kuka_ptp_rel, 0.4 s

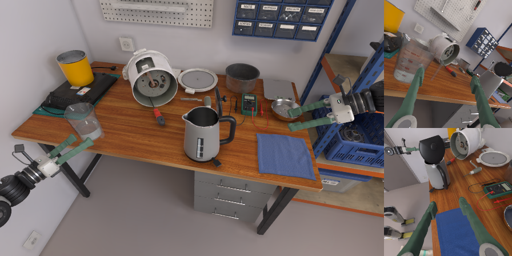R joints 116 28 -128 45 -2 61 -106, 771 -229 972, 9 79 -61, 99 -12 0, 60. L joints 34 63 -56 75 43 25 -85, 602 538 875, 94 -34 -3, -31 -87 38, 124. Torso joints 462. Camera 194 16 1456, 68 14 -71, 20 -98 0

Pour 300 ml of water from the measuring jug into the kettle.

L: PTP_REL {A1 3.18, A2 -3.67, A3 -0.97, A4 -16.06, A5 -0.82, A6 4.15, A7 -9.15}
